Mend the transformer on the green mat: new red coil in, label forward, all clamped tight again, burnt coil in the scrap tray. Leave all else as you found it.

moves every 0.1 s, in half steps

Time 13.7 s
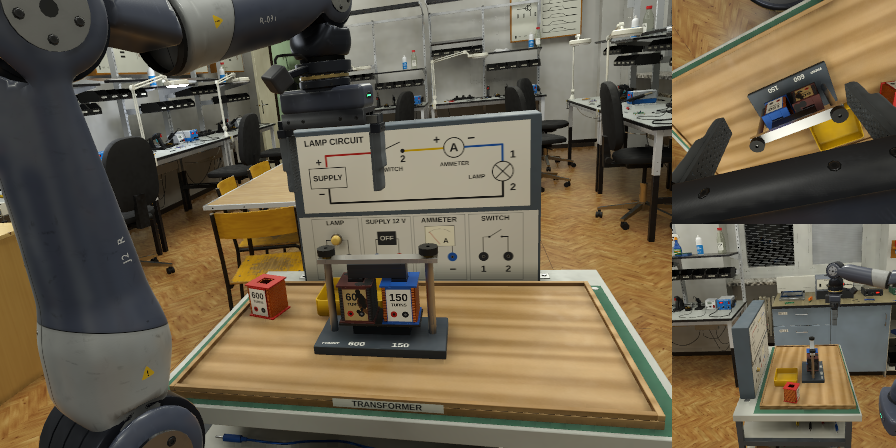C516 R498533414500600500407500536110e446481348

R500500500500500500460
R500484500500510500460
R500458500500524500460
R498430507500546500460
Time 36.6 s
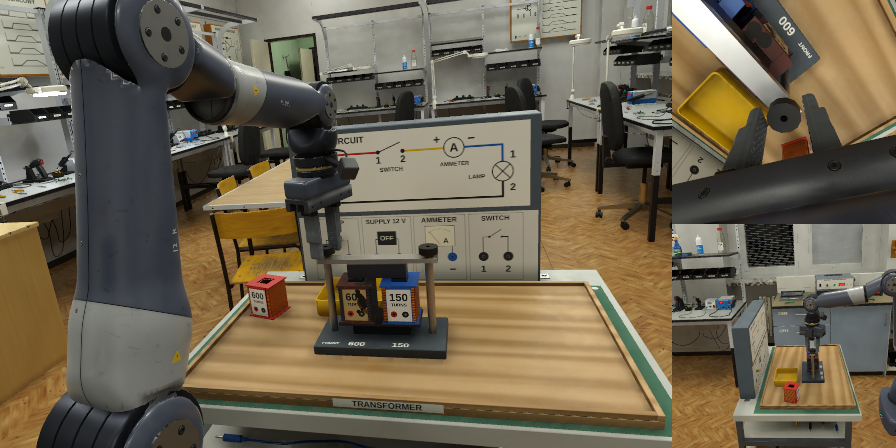C516 R490565444500600501431501427036e456485369

R500500500500614500500
R500498500501614501500
R500498497501612501500
R500498497500612500500
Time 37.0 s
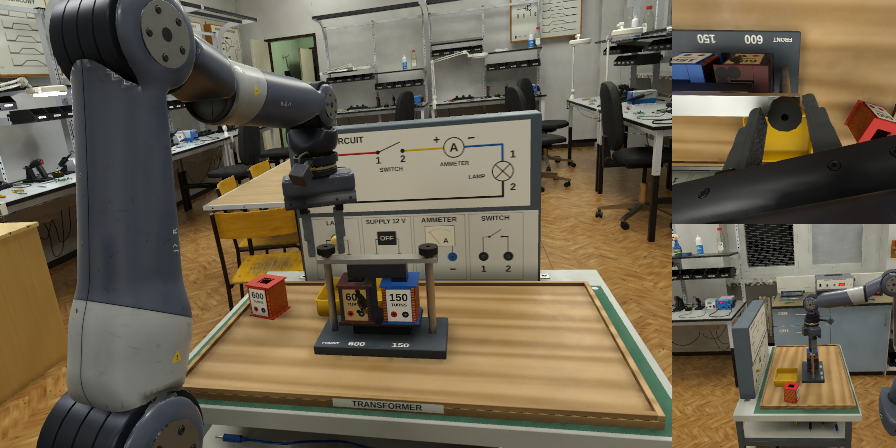C516 R490565444500600501400500504036e456485369

R499500499500612500500
R500500500501614501500
R501500499501614501500
R501500499500614500500
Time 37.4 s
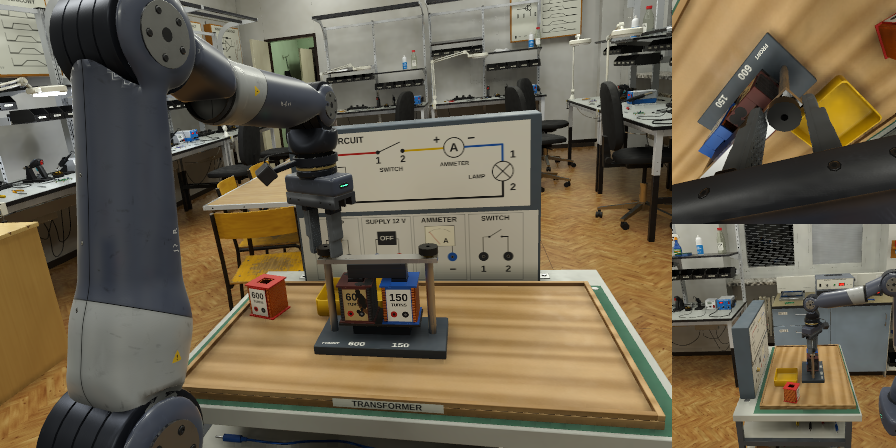C516 R490565444500600501437499577036e456485369

R501498499500612500500
R499498499503614500500
R500500497503614500500
R500500497500614500500
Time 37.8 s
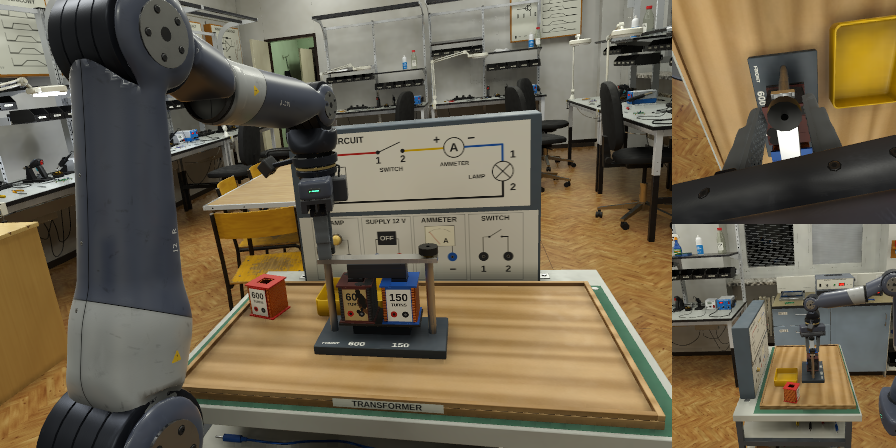C516 R490565444501600501517499599036e455485369

R500498500500604500500
R500498500501566501500
hold
hold
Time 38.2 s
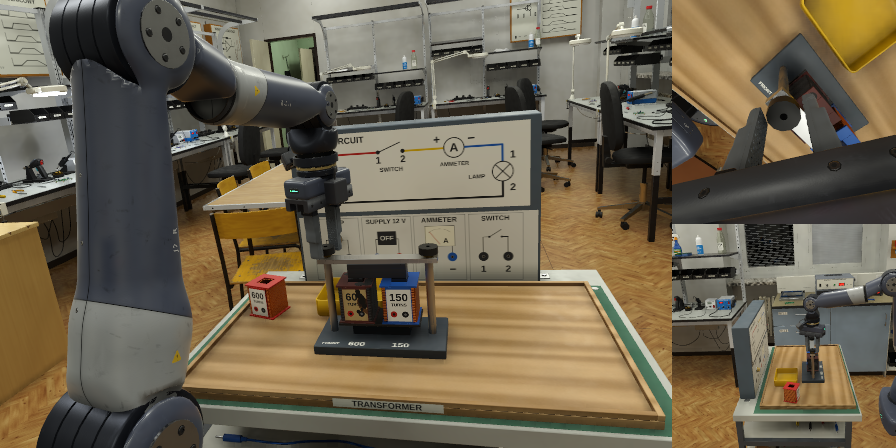C516 R490565444500600501562499578036e456485369

hold
R500500500500494500489
R500500500500482500500
R500500497499444499500
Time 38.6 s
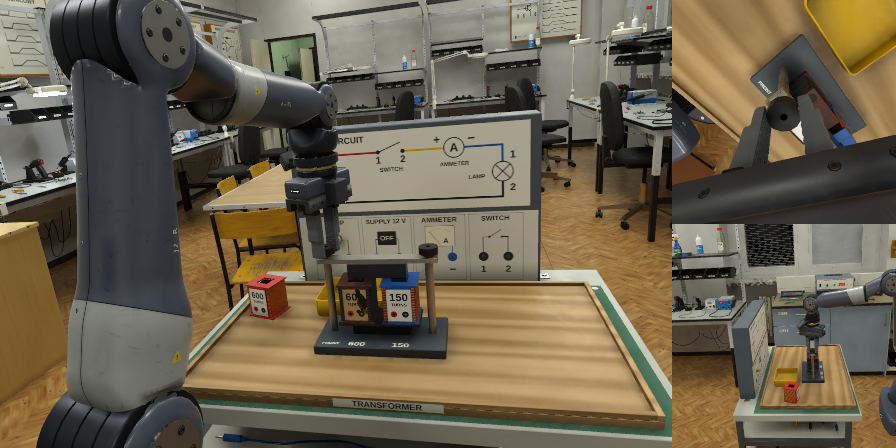C516 R490565444500600501557499582028e456485369

R501498499499408499500
R501498499500392500500
R501498499500388500500
R500498497500386500500
